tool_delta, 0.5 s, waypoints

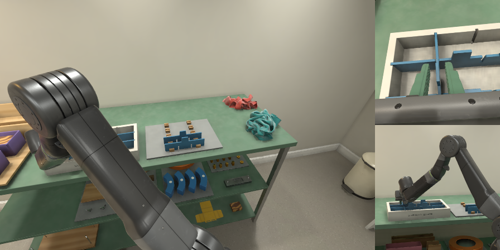R -510 513 602, -19 65 73, 97 0 25, 24. Base. Camera 595, 0 58 82, 100 0 0

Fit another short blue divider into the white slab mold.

R532548469486500512500 B500500500
